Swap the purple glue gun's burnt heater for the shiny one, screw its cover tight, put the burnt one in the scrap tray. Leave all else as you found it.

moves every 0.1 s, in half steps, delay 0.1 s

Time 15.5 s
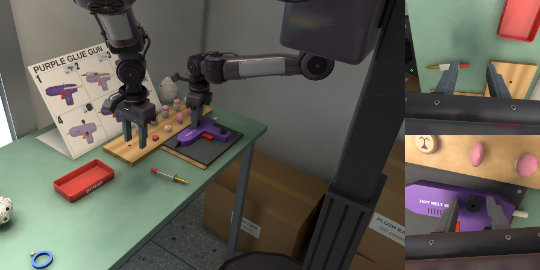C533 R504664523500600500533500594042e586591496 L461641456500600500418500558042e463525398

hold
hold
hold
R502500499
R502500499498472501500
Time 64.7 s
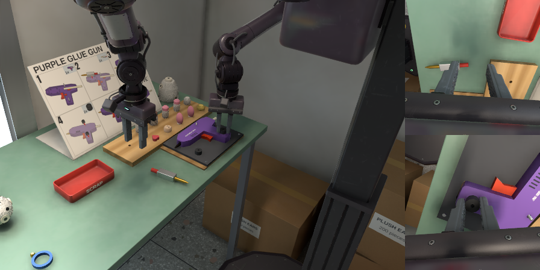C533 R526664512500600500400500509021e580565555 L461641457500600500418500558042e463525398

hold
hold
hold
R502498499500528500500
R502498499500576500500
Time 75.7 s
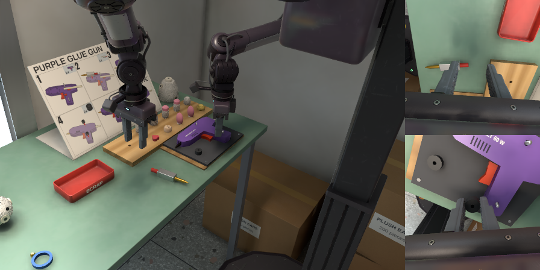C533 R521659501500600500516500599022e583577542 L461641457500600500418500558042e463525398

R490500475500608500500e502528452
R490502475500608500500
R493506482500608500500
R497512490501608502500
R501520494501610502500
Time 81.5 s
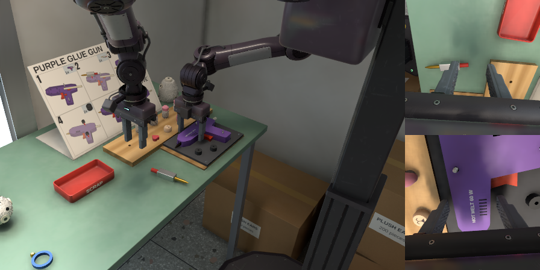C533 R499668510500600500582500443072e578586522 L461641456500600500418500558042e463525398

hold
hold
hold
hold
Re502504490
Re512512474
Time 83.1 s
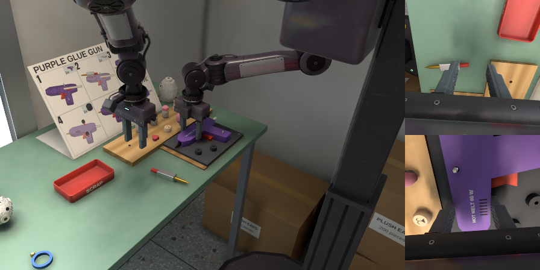C533 R499668510500600500582500443052e587591506 L461641456500600500418500558042e463525398

R503468500
R503460500
R505446503 L513498513
R509428508 L528500534
R528426521 L544500557
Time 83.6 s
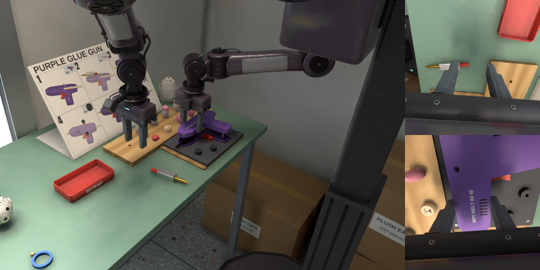C533 R499659510500600500582500443052e589591504 L462641457500600500418500557042e463525399

R553436542 L558500574
R570456559 L564502584e505518584
R579476567 L566502586e511520592
R583490569 L564500584e517520590
R583496569 L565502582e522522583
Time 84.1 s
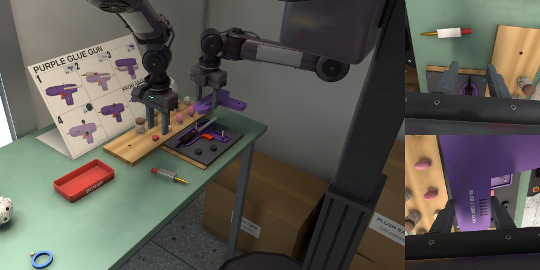C533 R513644522500600500582500443052e600593498 L476642478500600500418500558042e463530419

R580498566 L562506581e530524587
R578500563 L562514581e538526588
R566500555 L558528574
R550500542 L551546565
R529498523 L533554543501498502500
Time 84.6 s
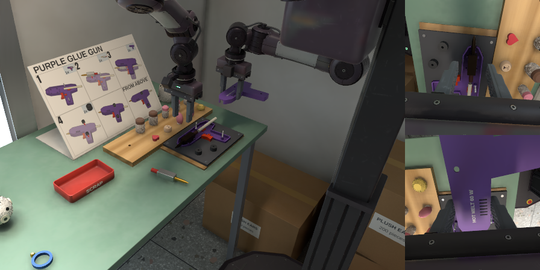C533 R534644541500600500582500443052e608592491 L493646500500600500418500558042e472537442

R511498507 L515550519
L504534502
L499512496
hold
hold
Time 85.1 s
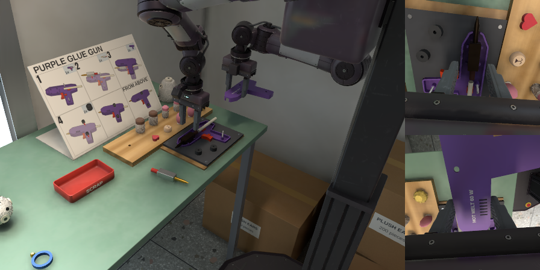C533 R537644544500600500582500443052e609591490 L497657507500600500418500557042e479544449

hold
hold
hold
R497498497
hold
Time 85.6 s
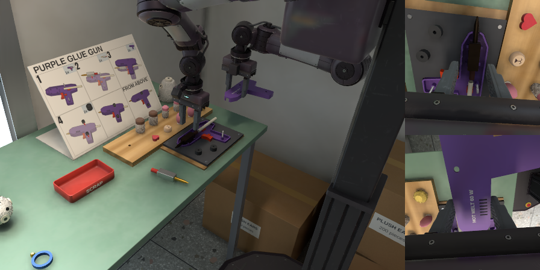C533 R538644544500600500582500443052e609591490 L497657507500600500418500557042e479544449

L500500497
hold
hold
L500516497500502500500
L502532499
L502538499
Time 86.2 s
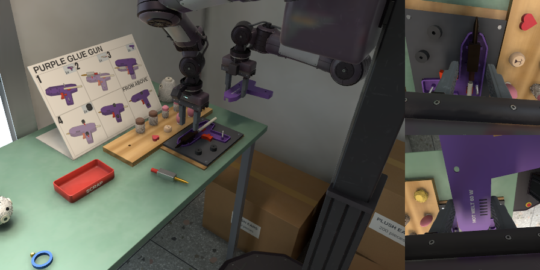C533 R537644544500600500582500443052e609591490 L497658507500600500418500557042e480545449

L499534498
L499530498
L502524499
L502512499
hold
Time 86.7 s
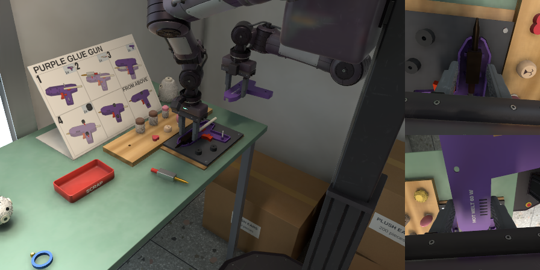C533 R537644544500600500582500443052e609591490 L497668507500600500418500558042e484551451

hold
L500498497500500500470
hold
hold
hold
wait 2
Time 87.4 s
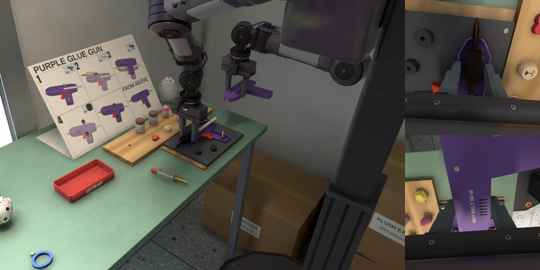C533 R537644544500600500582500443052e609591490 L497668507500600500418500558028e484551451

hold
hold
L502498496
L502488496
L500476497e490480503
L502462499e484474500
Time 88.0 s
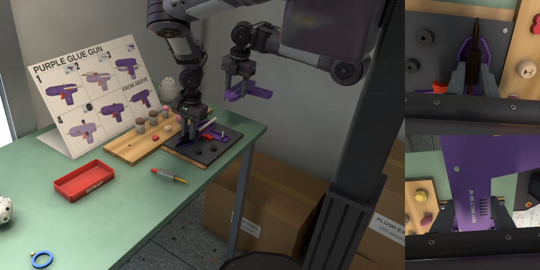C533 R537644544500600500582500443052e609591490 L497667507500600500418500557021e484551450

L502454499500496500500e482476494
L500462497500468500500e487490490
L500476497500436500500
L500488497500414500500
L502496499500400500500
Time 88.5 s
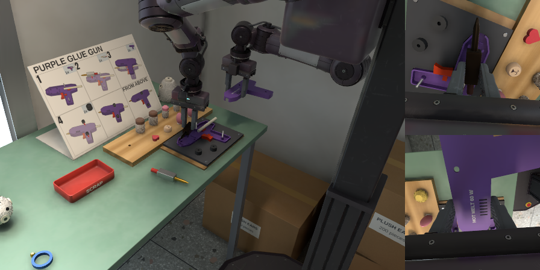C533 R537644544500600500582500443052e609592490 L497658507500600500404500527021e480547448

L500498497500394500500e506530482
L500498497500392500500
L500500497500392500500
L500500497500394500500e510528484
L502498499500392500500
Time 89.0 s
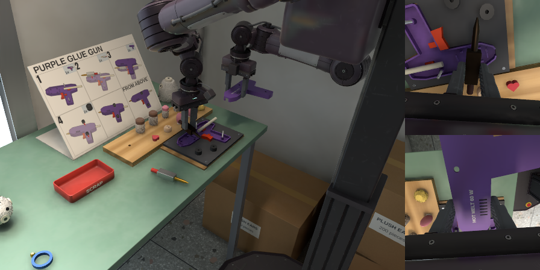C533 R537644544500600500582500443052e609592490 L497658507500600500426500433021e481556442

L502498499501396502500
L502500496501416502500
L502498499500438500500
L503496500502446499500e533546480
L503498503503448500500e560576466
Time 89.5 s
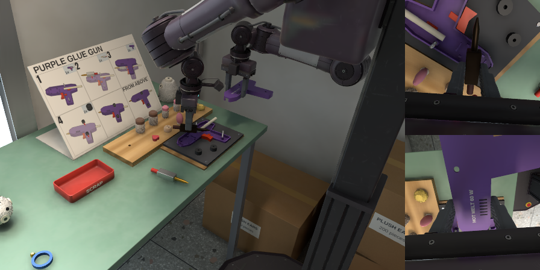C533 R537644544500600500582500443052e609592490 L497657507500600500497500400021e484563438

L502500496500446500500e580584465
L501500494500444500500
L499500496500442503500
L500496500500438503500
L502490499500430500500
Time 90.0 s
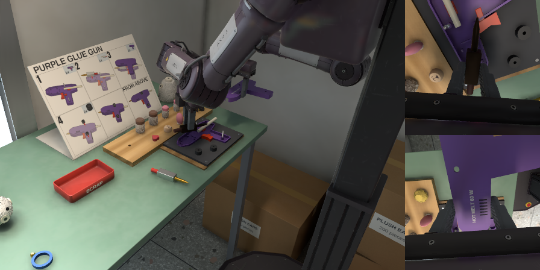C533 R537644544500600500582500443052e609592490 L497658507500600500550500413021e504582430

L496474495500436500500e585532484
L482448484500464503500e579522489
L463434471e565514493
Re504500505 L442446455501500502500e541508493
L426466444e519504492
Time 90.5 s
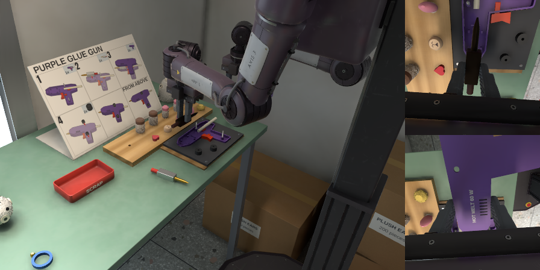C533 R537644544500600500582500443052e609592490 L491647502500600500578500437021e527590427

L418482441e499502493
L418490441
L418494441
L419496440
L418498438
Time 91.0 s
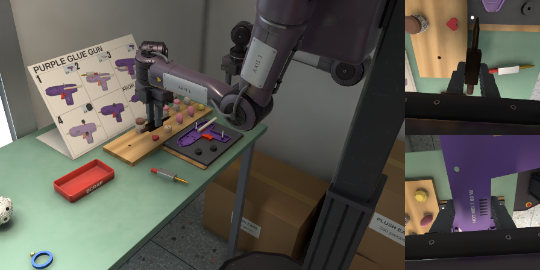C533 R537644544500600500582500443052e609592491 L468644486500600500577500437021e528591425

L421498438
L419498440
L419498440
L422496440e443484490
L431496448e444484489
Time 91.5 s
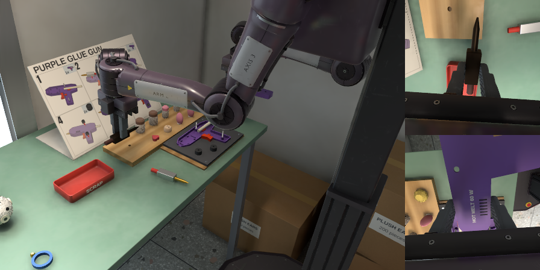C533 R537644544500600500582500443052e609592491 L446644469500600500577500437021e518589423

L449498459
L467498473
L487496487
hold
hold
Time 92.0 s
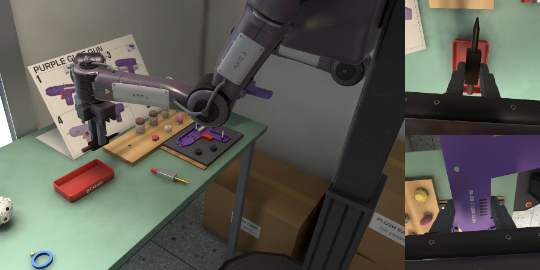C533 R537644544500600500582500443052e609592491 L435644461500600500577500437021e509586421

hold
L502498499
L500500497
L493512488
L480526475
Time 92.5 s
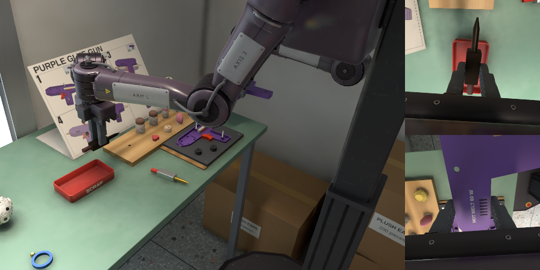C533 R537644544500600500582500443052e609592491 L435644461500600500577500437021e509586420

L465542461500500500500
L458554452
L460558455
L468556464
L484550477
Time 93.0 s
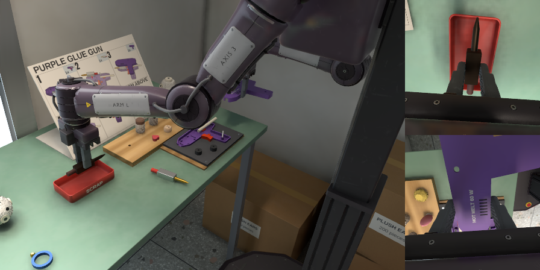C533 R537644543500600500582500443052e609592491 L425658450501600500577499437021e499583411

L495542491
L502536499
L503532500
L503520500
hold
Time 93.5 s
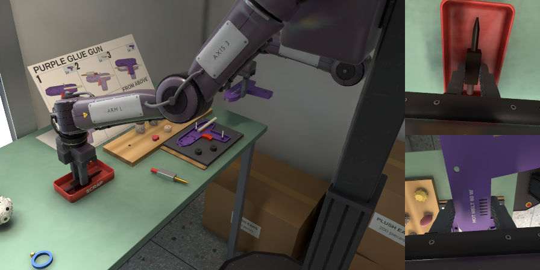C533 R537644544500600500582500443052e609592491 L423670448500600500577500437021e494580410

hold
hold
L504502499500500500521
hold
hold
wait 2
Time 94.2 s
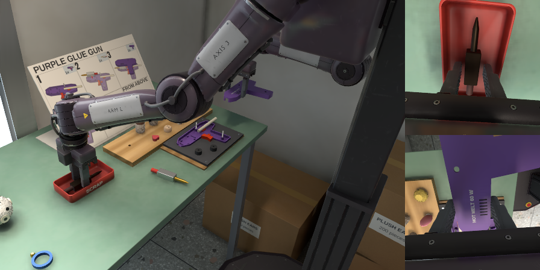C533 R537644544500600500582500443052e609592491 L423670448500600500577500437039e494580410

hold
L503490500
L503472500
L504454502500496500500e503502497
L503440500500482500500
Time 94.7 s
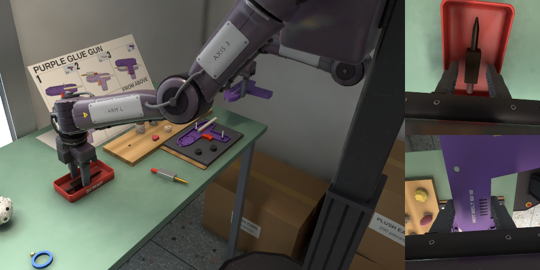C533 R537644544500600500582500443052e609592491 L423668448500600500577500437042e495580410

L506430501500464500500
L517418504500444500500
L535418510500430500500
L562440516499424498500
L586466523499424498500
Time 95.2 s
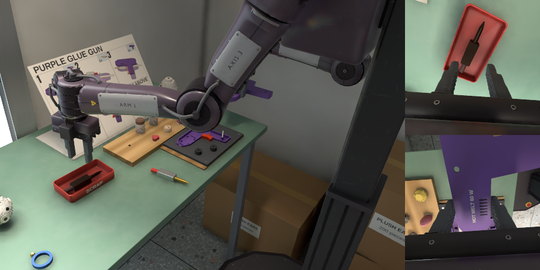C533 R537644543500600500582500443052e609591491 L427648449499600501596501472042e506586414

L597484526499430498500
L600496527499434498500e589520486
L598500525500436500500e583514468
L597500526500438500500e568508460
L598500528500438500500e553504454
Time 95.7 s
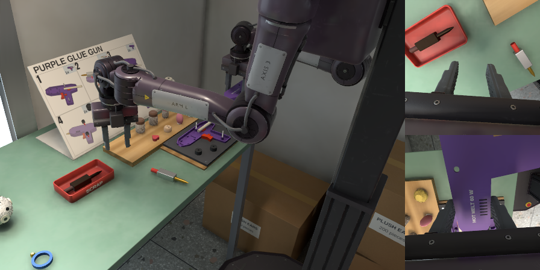C533 R537644544500600500582500443052e609592491 L452644456500600500593500537042e531592414

L594504526500438500500e537500451
L583510522500440500500e520498455
L569518518500444500500e506498466
L546526512500454500500e499498486
L522528505500468500500e498500504
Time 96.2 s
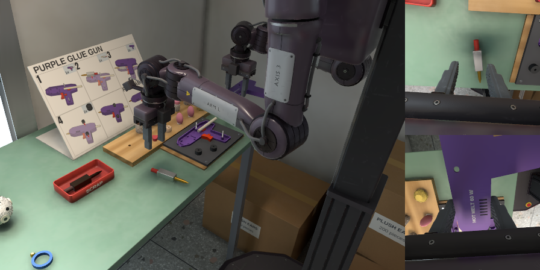C533 R537644544500600500582500443052e609592491 L475646463500600500557500582042e541592401

L507518499500484500500e499502508
hold
L502498499
L502498499500500500500
L503502497
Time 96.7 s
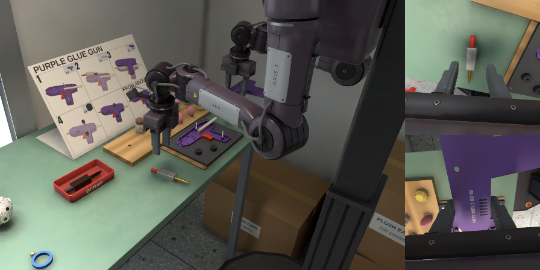C533 R537644544500600500582500443052e609592491 L478650464500600500544500590042e541592401

L508520494
L514540491
L518556488e531498529
L520562486e536498540
L515556490e531498541
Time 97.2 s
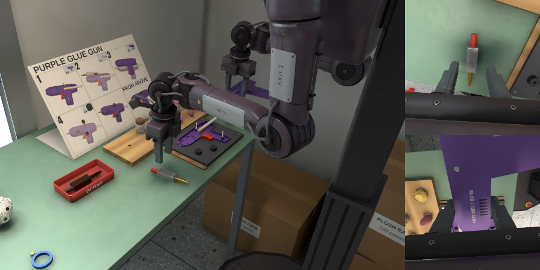C533 R537644544500600500582500443052e609592491 L480658462500600500544500590042e545592405

L508544494e522496536
L503534497500500500500e513496528
L502528499
L500514497
hold
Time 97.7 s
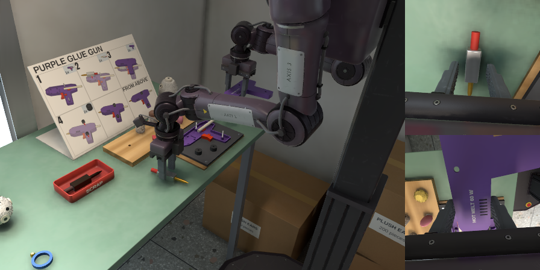C533 R537644544500600500582500443052e609592491 L482670461500600500544500590042e551591413

hold
hold
L502500499500500500470
hold
hold
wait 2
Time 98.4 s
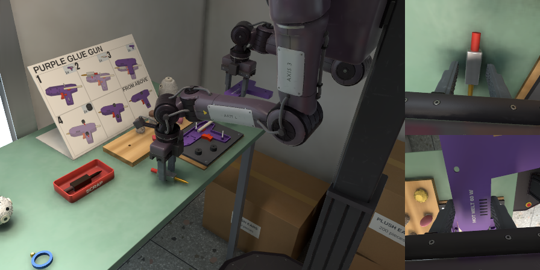C533 R537644544500600500582500443052e609592491 L482671461500600500544500590037e551591414

hold
L502494499
L502480499
L500464497e491502492
L499452498
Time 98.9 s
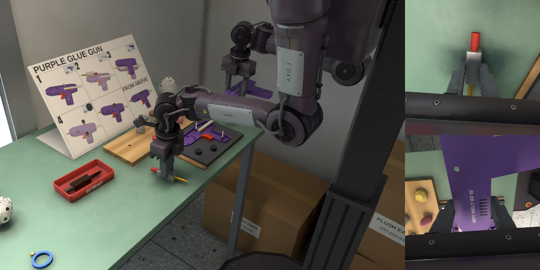C533 R537644544500600500582500443052e609592491 L482670461500600500544500590021e551591413

L500444500
L503428503500504500500
L505418512500512500500
L512426537500532500500
L522442562500552497500
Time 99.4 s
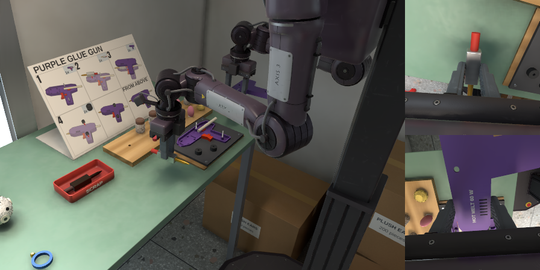C533 R537644544500600500582500443052e609592491 L483652462499600500548500588021e541592402

L529468580499566498500
L531488591500576500500
L533498594502578499500
L533500594502580499500
L531508591503586500500
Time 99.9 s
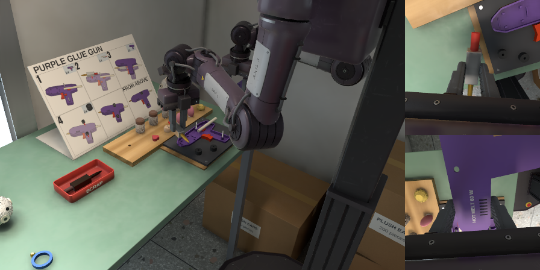C533 R537644544500600500582500443052e609592491 L490644484500600499590500543021e530592408

L530522587503592500500
L526542572502596499500
L519556554502592499500
L511564530503568500500
L505560509503540500500e503498510
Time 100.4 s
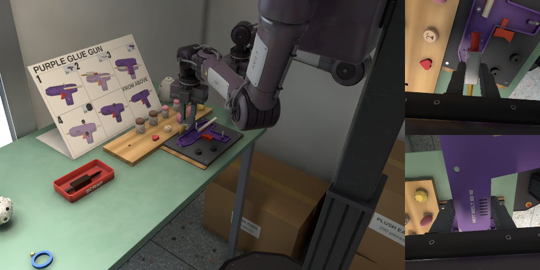C533 R537644544500600500582500443052e609592491 L496653506500600499591499459021e532591424

L503552497503520500500
L502540496
L500522497
L499506498
hold
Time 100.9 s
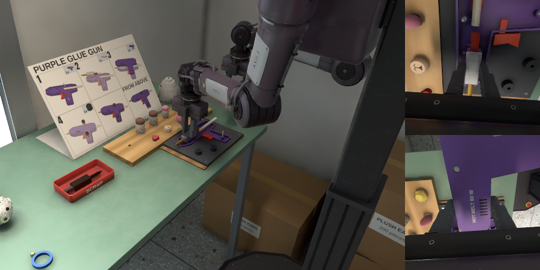C533 R537644544500600500582500443052e609592491 L497666507500600500581500442021e532591426

hold
L502504496
L500508497
L500512497
L500512497
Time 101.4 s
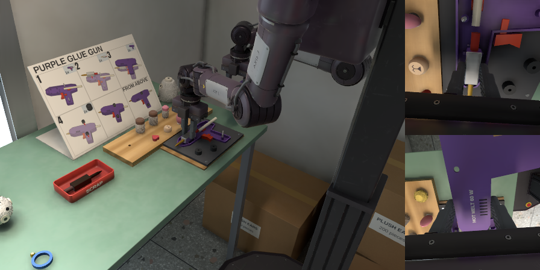C533 R537644544500600500582500443052e609592491 L497667507500600500582500442021e532590426

L502506499
hold
hold
L500500497
L500500497499500498519
hold
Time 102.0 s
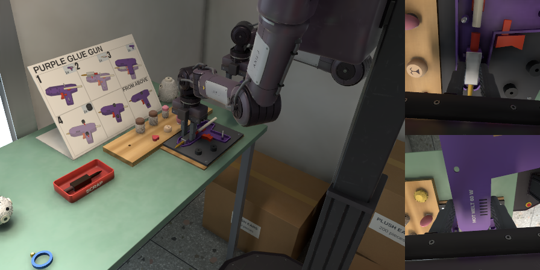C533 R537644544500600500582500443052e609592491 L497668507500600500582500442021e532590427

hold
hold
hold
hold
L500496497
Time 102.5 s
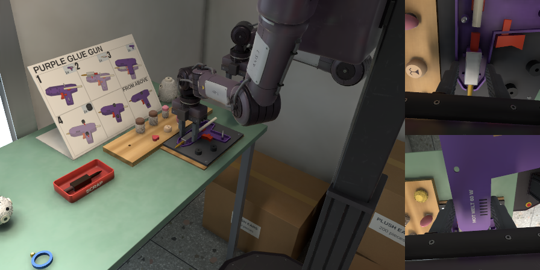C533 R537644544500600500582500443052e609592491 L497669507500600499582499442040e532590427

L500478497
L500458497
L502444499
L496438498
L476430493
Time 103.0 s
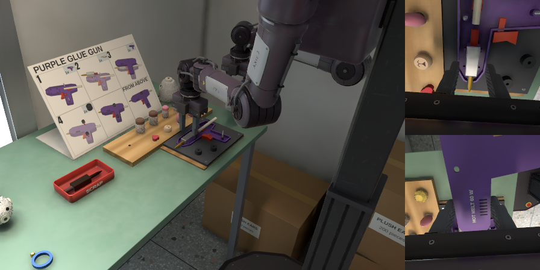C533 R537644544500600500582500443052e609592491 L497661507500600500582499442040e532591425

R496498495 L454426491
R481498487 L427440487
R463498476 L409464484
R444500466 L399482482500500500500
R429500458 L398492483
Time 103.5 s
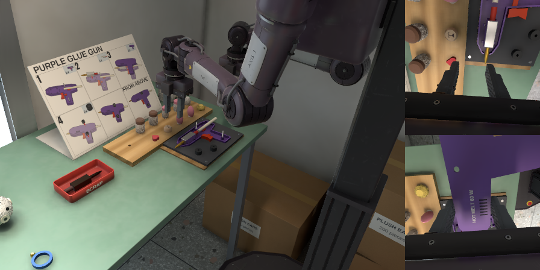C533 R533644541500600500582500443052e608592493 L482645505500600500582499442040e527590426

R423500454 L398498483
R425500453 L398498483
R425506453 L401498483
R425514453 L408496483
R436530460500502503500 L426496486
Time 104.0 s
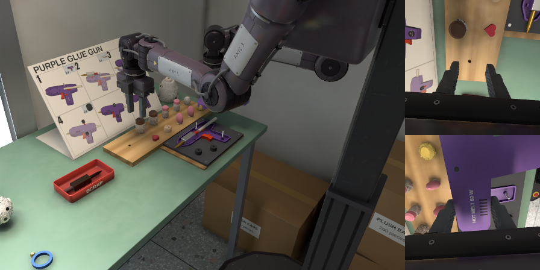C533 R512645529501600500582500443052e597593501 L453644500501600500582499442040e515585434

R451540468 L448498491
R472540482 L476498493
R492534494
R503520497500500500500
hold
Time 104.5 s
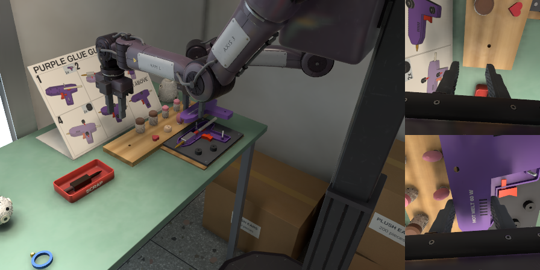C533 R500655522500600500582500442052e589592505 L441644498501600500582499442040e508581437

hold
hold
R498504478
R494512455
R494516445
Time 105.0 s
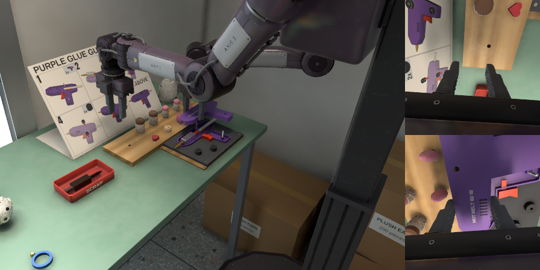C533 R500656521500600500582500442052e589591505 L441644498500600500582500442040e508581437

R495520450
R496528467
R499532486
R502528496
R502520499
